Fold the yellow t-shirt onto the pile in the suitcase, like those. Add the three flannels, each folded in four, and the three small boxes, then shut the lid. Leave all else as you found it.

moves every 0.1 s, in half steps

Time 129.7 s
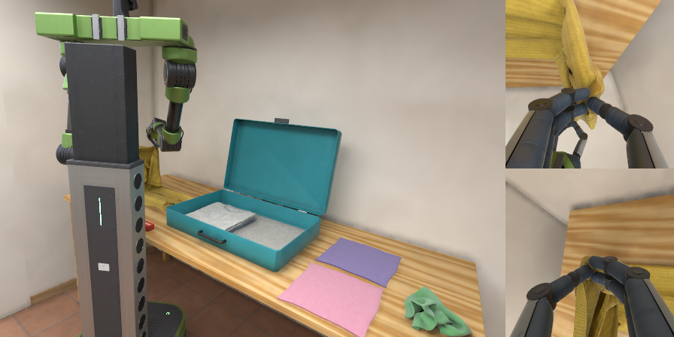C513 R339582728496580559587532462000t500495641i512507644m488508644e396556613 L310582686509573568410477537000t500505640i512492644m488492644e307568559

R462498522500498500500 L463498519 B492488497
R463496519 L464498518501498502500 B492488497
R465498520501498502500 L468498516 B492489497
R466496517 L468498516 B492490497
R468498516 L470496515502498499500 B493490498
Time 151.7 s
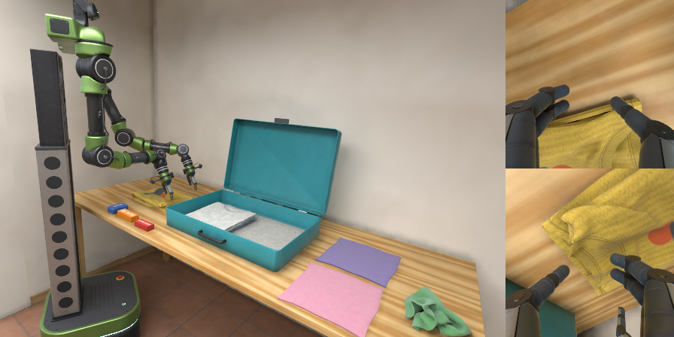C513 R384639648510595530442481580055t500463646i512536646m488536646e326570571 L410638697513595529552518417055t500537646i512465647m488465647e310563679

R482502473467460503500 L508504442466462506500
R484502472467460503500 L510502441466462509500
R486500471465462504500 L509500439466462509500
R487500470465462504500 L508500442466464509500
R489498474470468504500 L506500448470470508500
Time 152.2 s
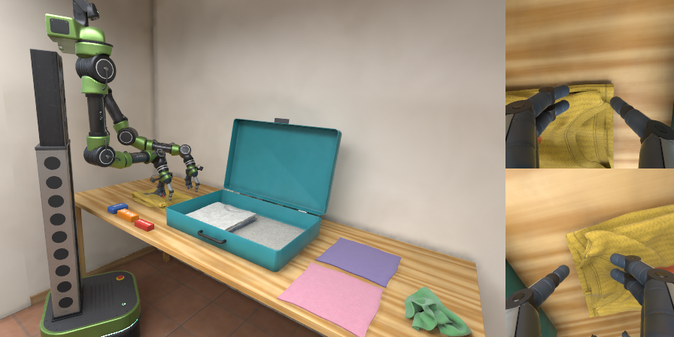C513 R382639642502600509423496564055t500463646i512536646m488536646e327570573 L411639685503600509572504430055t500537646i512465647m488465647e314562678

R490498478476474502500 L506498455475476505500
R492498486485484502500 L502498468
R495498491 L499498482492492502500
hold
hold
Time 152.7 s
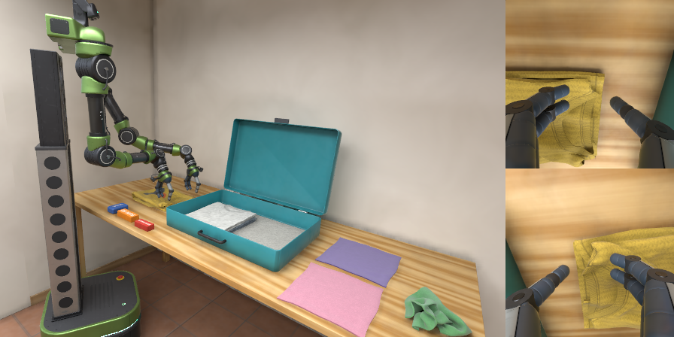C513 R381639639500600500418500557055t500463646i512536646m488536646e327570573 L412639680500600500577500437055t500537646i512465647m488465647e315561678

hold
hold
R497514499503500505500t500498500i500502500m500502500 L499514498504500502500
R499530498505500509500t500497500i500503500m500503500 L498530497507498508500t500501500i500499500m500499500
R499542498507500512500t500497500 L498542492509498511500
R502546499509500511500t500497500i500503500m500503500 L498546492509498511500
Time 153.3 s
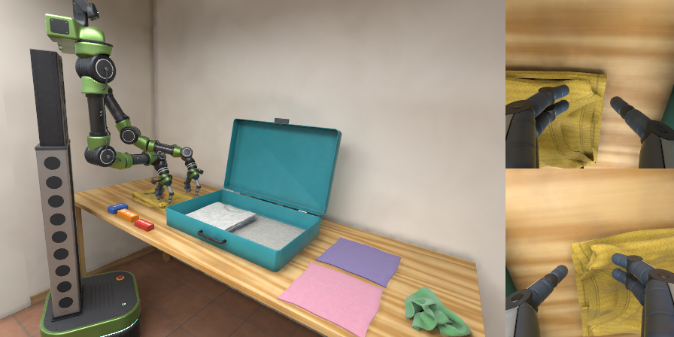C513 R380644639496600503418495557060t500461646i512538646m488538646e327570574 L412643680496600503578505437056t500537646i512464647m488464646e318560678

R500546500509500511500i500502500m500502500 L496546493509498511500
R499544498508500509500t500499500 L497542495507498508500
R497538499 L496536498
R499530498 L497530499
R497524499 L497524499
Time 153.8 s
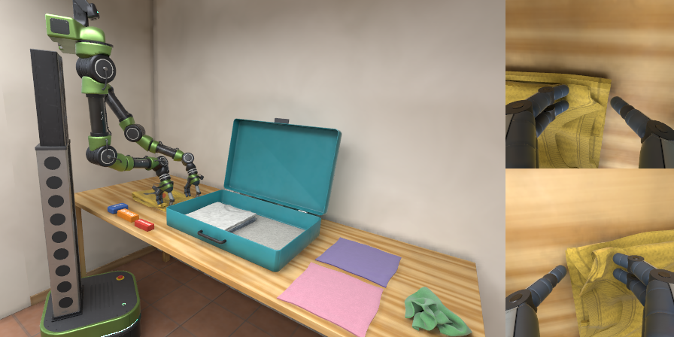C513 R381652639491599507418489556063t500459646i512539646m488539646e328570575 L411652679491599507578511438056t500537646i512464647m488464646e325556677

R497518499 L497518499
R497516499 L497516499
R498514501 L497514499
R499514498 L499514498
R499514498 L499512498
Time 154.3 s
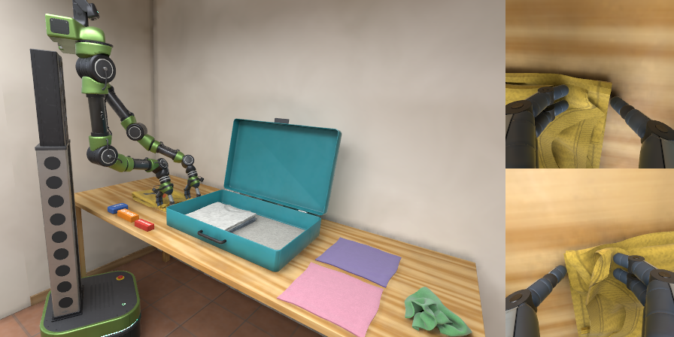C513 R381654639491599507418489556063t500460645i512540646m488540646e328570576 L411654679492599507578511438057t500537645i512463646m488463646e328554678

R499512498 L497510499
L496510500501500502500
hold
hold
Ri500499501 Li500501500
Rt500498501i500498501 Lt500502501m500502501
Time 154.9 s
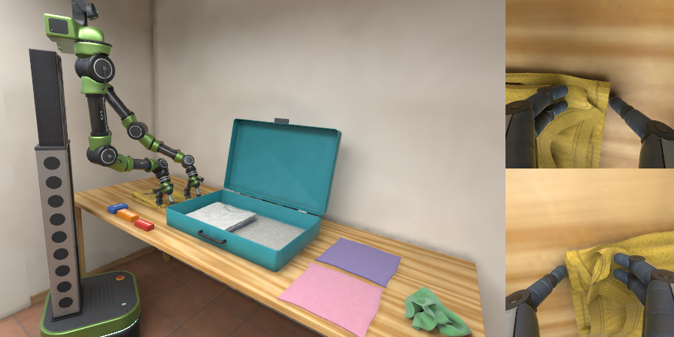C513 R381655639492599506418489557063t500460645i512540647m488540646e328570576 L412655679492599507578511438056t500536645i512463646m488463647e330552678

R497510499 Lt500503501
Rm500499501 Li500502500
Ri500498500 Lm500502500
Lt500503501m500502500
Ri500498500 Lt500504501
Rt500498500 Lm500502500
hold
Li500502501
R497510499t500503500i500497500m500497499 L494510501t500499500i500502500
R494510501t500509499i500493499m500493499 L492510502t500494499i500505499m500505499
R490510503t500519497i500486498m500486498 L490510506t500487497i500510498m500511498
R487510505t500529493i500477496m500478496 L486510508t500478495i500517497m500517497
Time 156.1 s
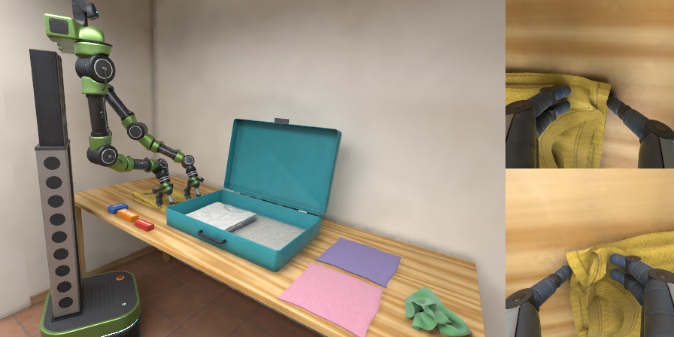C513 R380655640491599507418489556043t500472643i512533645m488533646e328570576 L411655680491599507578511438043t500528644i512468646m488468645e329553678

R487508505t500528491i500475495m500475494 L484506509t500469489i500525494m500526494
R489506504t500516495i500482497m500481496 L485504506t500477492
R490506503t500505499i500492499m500491498 L487504505t500489497i500514497m500515497
R490506503t500493504i500503502m500503502 L488506503t500500503i500507500m500507500
R488506503t500485506i500510504m500510504 L489506504t500501503i500505500m500505500
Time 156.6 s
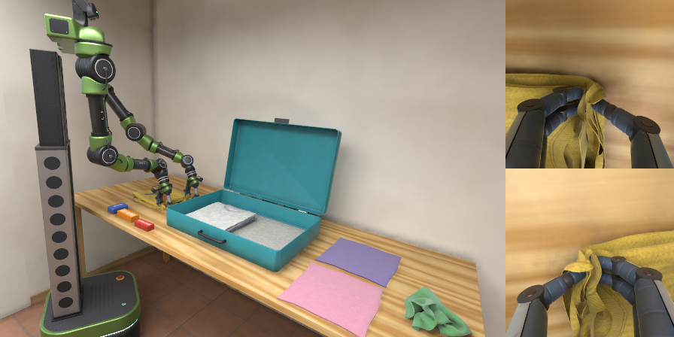C513 R378655641491599507418488556013t500486641i512516642m488516643e329570576 L410655681491599507578512438011t500512641i512483644m488484644e327555678

R489506504t500484506i500512504m500512504 L487506505t500506503i500499501m500499501
R489506504i500510504m500510504 L485506506t500510504i500495502m500495502
R489506504t500491503i500510504m500509504 L485506506t500511504i500493503m500493503
R488508503t500499501i500504502m500503502 L487506505t500506503i500496503m500494503
R488510503t500506499i500498501m500497500 L487508505t500503501i500496502m500494503
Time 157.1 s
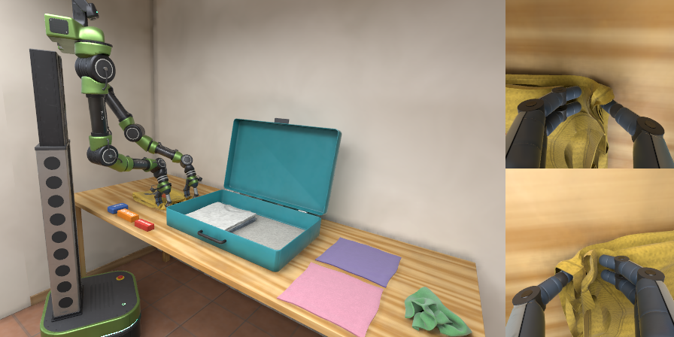C513 R377655642491599507418489556027t500477645i512520645m488521646e329570576 L408655682491599507578511438024t500522645i512481646m488482645e325556678

R489510502t500516495i500491498m500489497 L487508505t500498499i500500501m500499501
R490510503t500524490i500484495m500483494 L487508505t500489496i500506498m500505499
R490508503t500524488i500482493m500481493 L485508506t500480492i500513495m500512496
R489506502t500516492i500485495m500485495 L487508505t500473487i500519492m500518493
R491506501t500516493i500484495m500484495 L489506504t500477488i500519493m500518493
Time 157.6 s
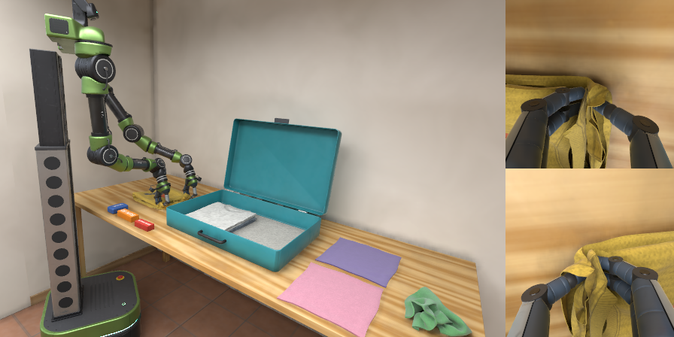C513 R375655643491599507418489556004t500491640i512512643m488513643e329570577 L407655683491599507578512439007t500510641i512486644m488486643e323557678

R491506501 L489508504m500518493
R492508502t500518491i500484494m500483494 L490508503i500519492m500518493
R492508502t500520490i500483493m500482493 Lt500480489i500519492m500518493
L492508502
Rt500520489i500483493m500482492
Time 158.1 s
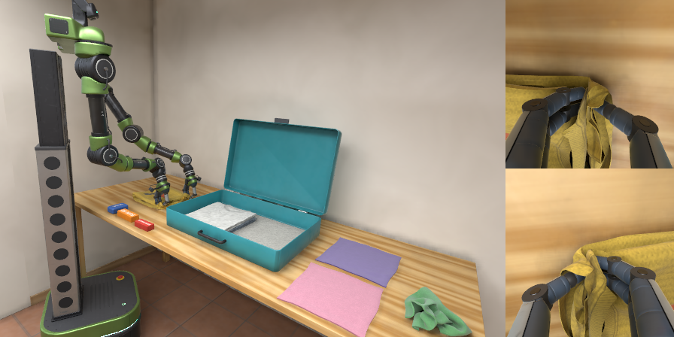C513 R375655644491599507418489556003t500491641i512511643m488511644e329570577 L406655683491599507578512438006t500510641i512487644m488488643e322557679

hold
L494506501
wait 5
R495502499 L494502501
R495490499e501482502 L494490501e500484500
R495472499e501466502 L494472501e498466501
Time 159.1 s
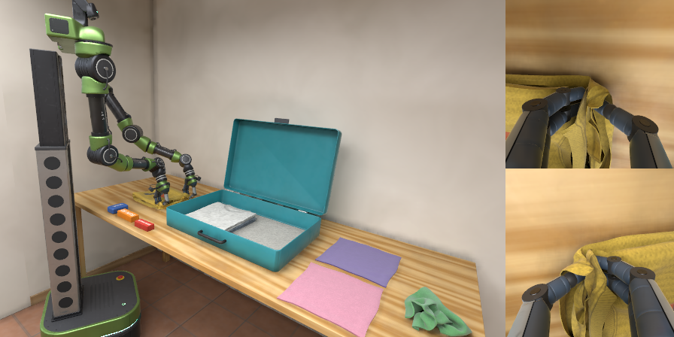C513 R374654644491599507418488556003t500491641i512511644m488511644e328570577 L406654684491599507578512438006t500510641i512487644m488488644e321557679

R497450499i500482492e500450500 L496450500m500518493e496452500
R497436499t500520489e500444500 L497436499i500519492e493448500
R497436499t500520489m500482492e500444500 L496434498t500479489i500520492m500518492e496446500
R497438499e501444502 L496438498e498444501
R499444498e502444503 L497444499e503442501
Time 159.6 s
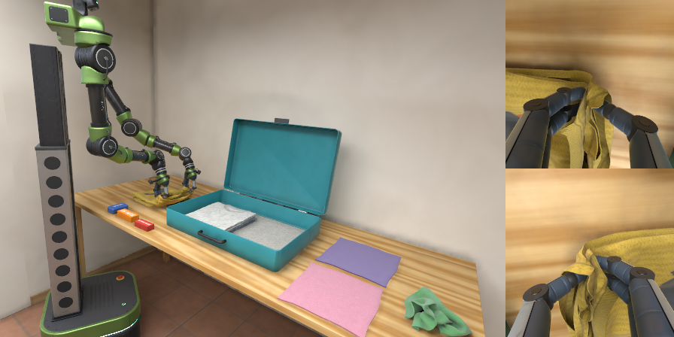C513 R374643644491599507418489556002t500492640i512511644m488512644e328560576 L405643684491599507578512438005t500510641i512487645m488488644e320548678

R500456500m500481491e503444505 L500456500m500519492e513436502
Rt500520489e504460507 L500472500e513452502
Lt500478488m500519491
Ri500481491 Li500521491
hold
hold
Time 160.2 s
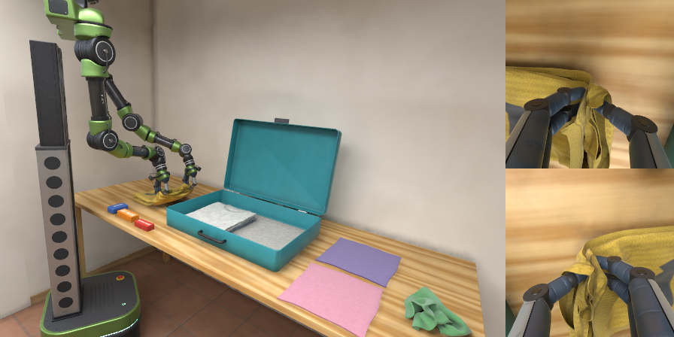C513 R374639644491599507418489556002t500492640i512511644m488511644e329553577 L406638684491599507578512438005t500510641i512487645m488489645e321540679

hold
Li500521490m500519491
R499498498 L497498499499500498500
R501490497498498497500 L498490501498500497500
R502478496498498492500 L497480502496498493500
R504468495495498484500 L495468503493496488500
